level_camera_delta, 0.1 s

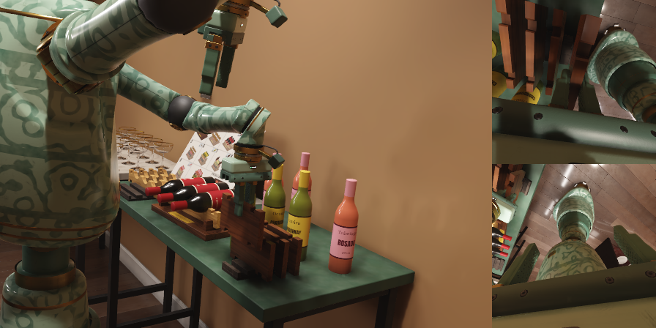R -50 44 881, -13 99 9, -16 7 -99, 110. L 24 335 1109, 0 100 0, -83 0 -55, 14. Base. Camera 495, 2 20 98, 100 -9 0

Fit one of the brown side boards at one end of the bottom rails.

L501498500500499500486 B500500500
